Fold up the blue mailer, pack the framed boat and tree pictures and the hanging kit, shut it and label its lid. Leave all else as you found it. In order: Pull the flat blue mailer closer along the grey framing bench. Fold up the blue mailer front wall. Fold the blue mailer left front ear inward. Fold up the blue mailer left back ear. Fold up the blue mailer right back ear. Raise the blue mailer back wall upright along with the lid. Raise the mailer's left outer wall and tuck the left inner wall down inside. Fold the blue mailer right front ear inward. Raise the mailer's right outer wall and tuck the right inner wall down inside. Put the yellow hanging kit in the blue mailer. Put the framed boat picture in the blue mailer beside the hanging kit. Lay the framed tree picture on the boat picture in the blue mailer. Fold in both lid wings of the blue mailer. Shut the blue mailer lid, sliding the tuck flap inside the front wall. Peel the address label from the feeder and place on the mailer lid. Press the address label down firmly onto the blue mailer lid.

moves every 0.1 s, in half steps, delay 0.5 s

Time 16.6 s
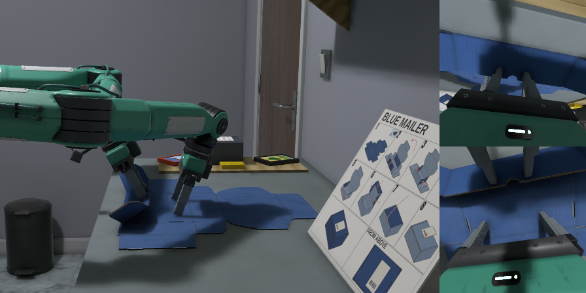C510 R473595569466594497489499599110e436533498 L452585570544590505489500599044e414529658

L496500499
hold
R497518497499500498500 L497502503499500502460
R499500496500500494500 L491508525498500506460
R506482487499500487500 L485516548497500510469
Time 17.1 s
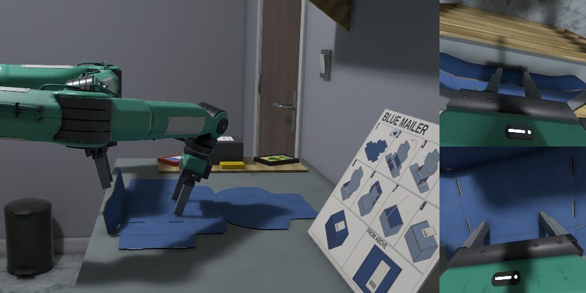C510 R473595569466594497489499599110e436532498 L433582568521598503489500599044e414529659

R508474461502500476500 L482518559499502512500
R505478435504500468500 L478516560498502514500
R503500426504500468500 L478516558498500514500
R504518439504500470500 L481518557501500513500
R504534464502500478500 L482520559501500513500e465504546
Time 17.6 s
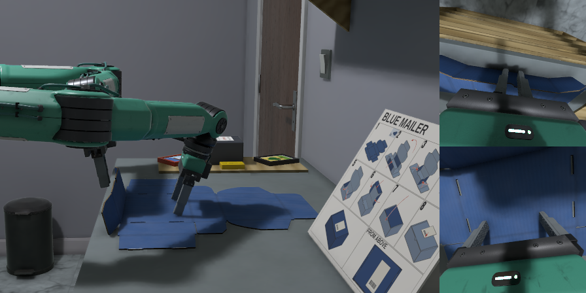C510 R474594568470595497489500599110e437531495 L432584574516599501489500599000e411531664

R502538486501500488500 L483522562499500512500
R499526498499500496500 L494522561500500508500
R499524498498500499500 L509524558
L529518562
L545506564500500500500
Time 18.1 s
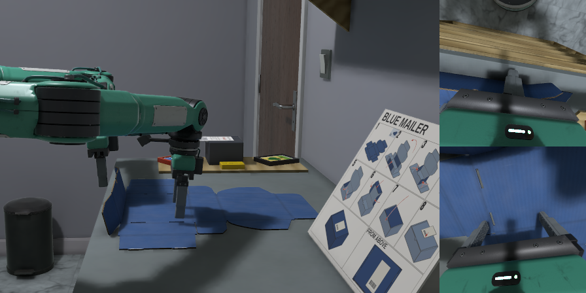C510 R476594553497600500489500599110e434527471 L427588588505600500490500599000e401534680

L559500551
L567498528
L570498502e525494478
L569500481
L559500458
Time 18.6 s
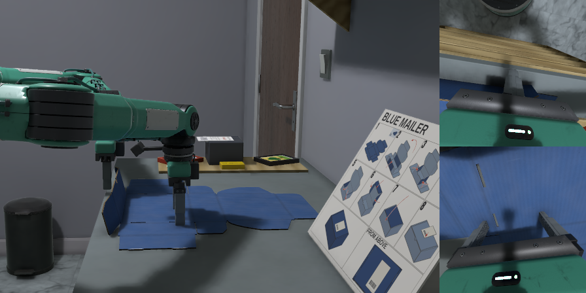C510 R476596552501600501489499599110e434528470 L429593606500600500490500599000e390535690

L547500440
L528498433
L509498434
L489498439e526498464
L474500443
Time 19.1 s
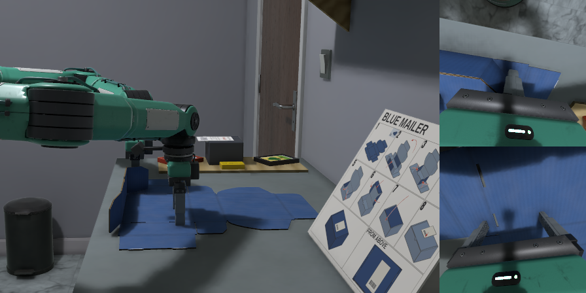C510 R476596552501600501489499599110e434527470 L447593609500600500489500599000e397535683

L464500455
L465500470
L477498486
L489500495
hold
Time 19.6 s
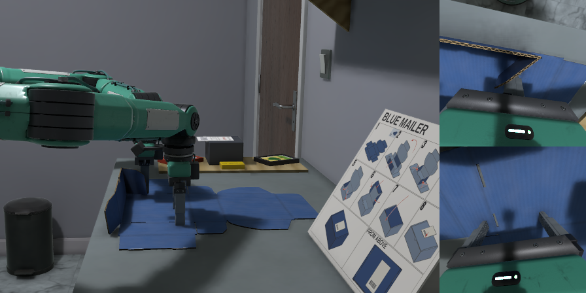C510 R476596552500600501489499599110e434527470 L450593590500600500489500599000e406535671

hold
L521494522499500502500
L545484547
L541468563
L525460569
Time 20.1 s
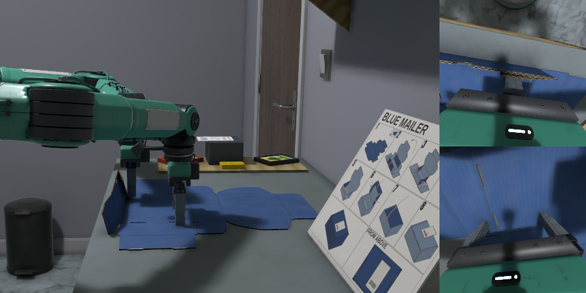C510 R476596552500600501489499599110e434527470 L445593586501600500489500599000e407536670

L534472575e477482533
L551492580e481488526
L566508578e491500512
L574514572e500506500
L577516568e503504495
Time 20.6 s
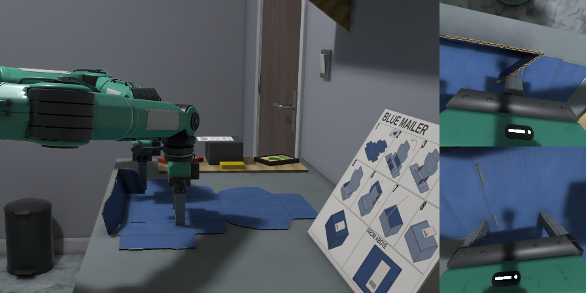C510 R476596552500600501489499599110e434527470 L453587599500600500489500599000e403533677

L576516566
L561518543500510500500
L546520521501522498500
L541520511501528498500
L537520510501526498500
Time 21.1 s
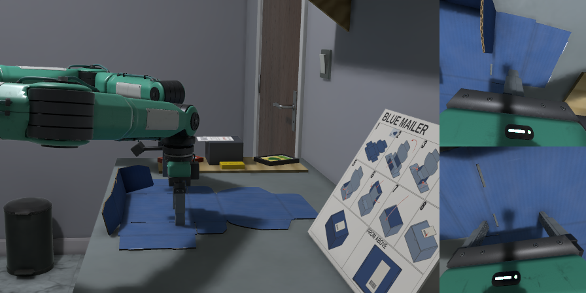C510 R476596552501600501489499599110e434527470 L468588618500600500489500599000e400532680

L524526502501516498500
L507528496
L499518496502500501500
hold
hold
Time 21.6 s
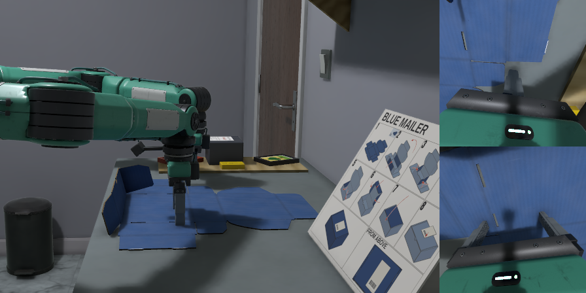C510 R476596552500600501489499599110e434527470 L484593628500600499508501600000e404535675

L502508486
L505504474
L504504468
L502502476499500498500
L501500482496502484500e492496514
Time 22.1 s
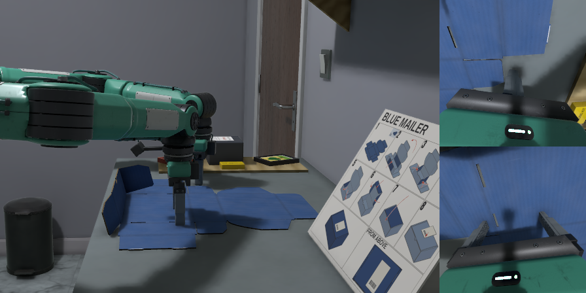C510 R476596552501600501489499599110e434527471 L485596627500600500510500600000e405536673

L501496482495502472500
L501494482495498472500
L501492482494496478500
L499492481495496480500
L498492483494496482500
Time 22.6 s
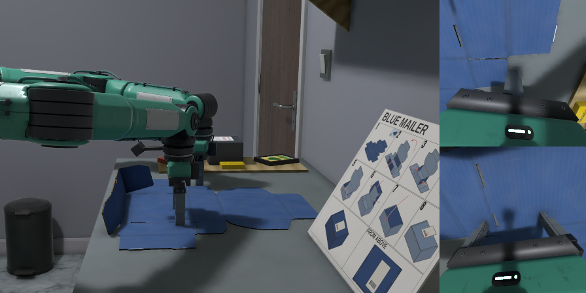C510 R476596552500600501489499599110e434527470 L486596625502600501509499600000e405535673

L498494483496492484500
L496494482496490484500
L496494482495488486500
L496494484497488487500
L496492484497480487500
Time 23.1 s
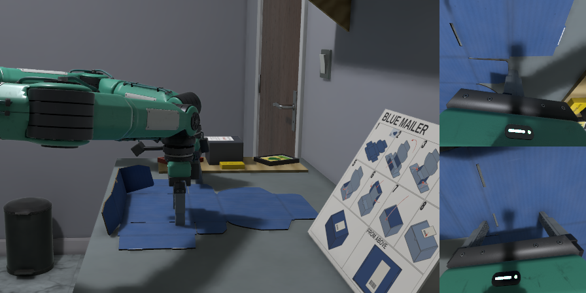C510 R476595552500600501489499599110e434527470 L486595624525597500505498600000e399536681

L496490484499474487500
L496484484498476491500
L495478480497484495500
L497472474499492498500e511486489
L498468468498498501500e514482485
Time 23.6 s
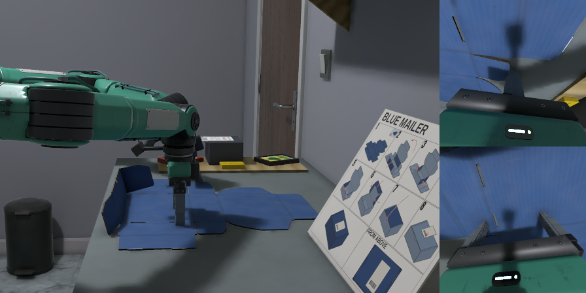C510 R476596552500600501489499599110e434527470 L486593624538592504492499600000e397536683

L501470459495504509500e521484477
L504478453494510515500
L501490451493512517500
L496506453496514515500
L494504459496514514500
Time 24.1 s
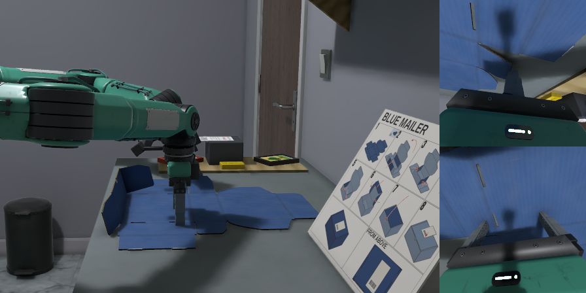C510 R476596552500600501489499599110e434527470 L486587622543590512475499597000e399533681

L492500461497512512500
L497502456498508508500
L502508447
L504520447
L505530450e520508464
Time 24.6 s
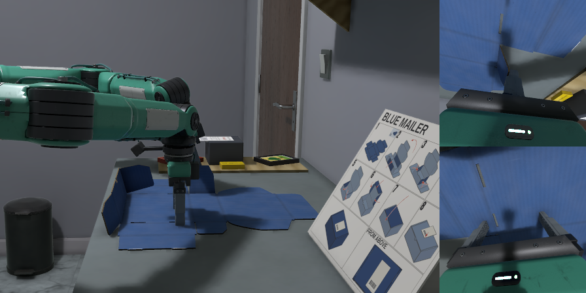C510 R476596552500600501489499599110e434527470 L486583611532595505485499599000e405532674

L504534462
R499520498 L503532474
R499500498 L500528485
R499478496 L500520494
R510468480 L499518498
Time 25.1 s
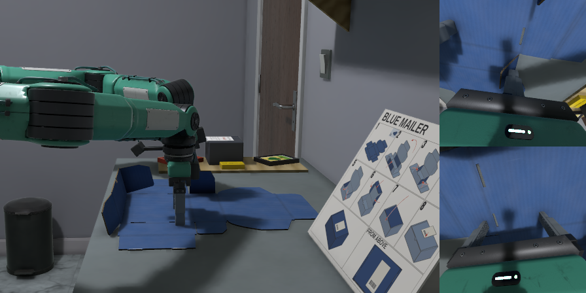C510 R476596552501600501489499599110e434527470 L486586598527596503490500599000e410533665

R521472462 L496520499
R527484453e494488478 L496522499
R528488458
R517492474
hold
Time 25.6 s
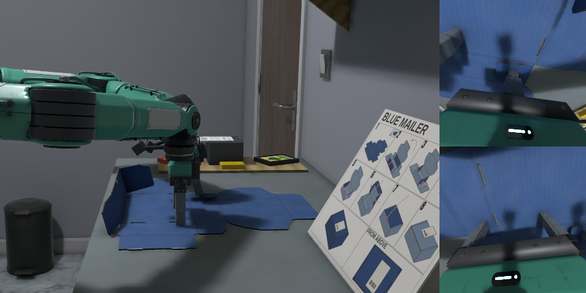C510 R477593551500600500489500599110e434525469 L487593593527596503490500599000e411536662

hold
hold
R511500476500500500460
R522500450500500500460
R524500440500502500460
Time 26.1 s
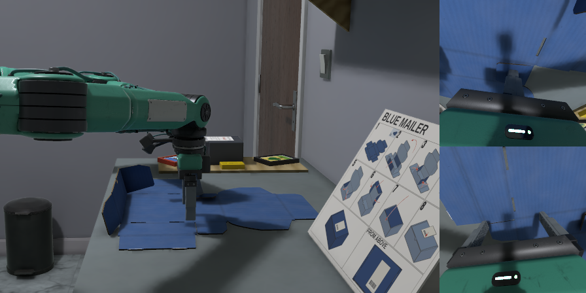C510 R482589542500600500489500599110e433523464 L487593593528596503489500599000e411536663

R524500442500502500460
R526500443500500500460
R525502447500498500460
R526510464500488500460
R528516481500478500500
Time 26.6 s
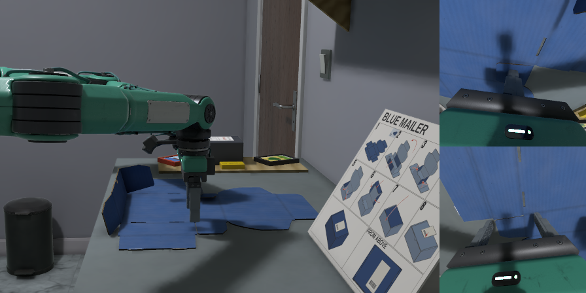C510 R486589533500600500490500599070e431524459 L487593593528596503489500599000e411536663

R528520489498474499460
R525520492498476499460
R515524500500484500476
R504528507
R498516516
